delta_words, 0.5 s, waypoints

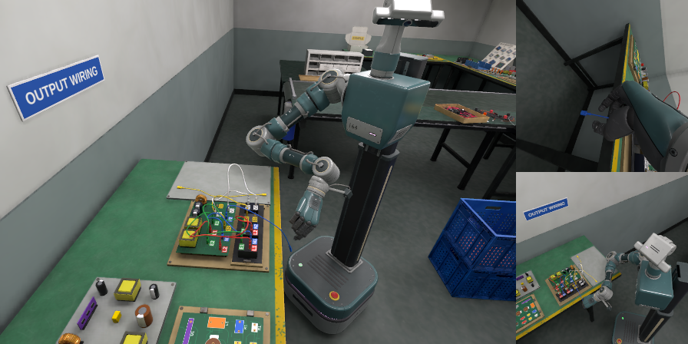R 157 638 641, -44 90 1, -12 -4 -99, 10, tips 15 29 124, 15 65 126, 6 43 74, -10 40 66, -21 39 60. Base. Camera 1425, 3 54 84, 100 -5 0

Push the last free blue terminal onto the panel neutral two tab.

R left 8 down 45 near 13 tipnear 1 cw 2 tipleft 7 close 1t500500500i500500500m500500500r500500499l500500500 B500500500
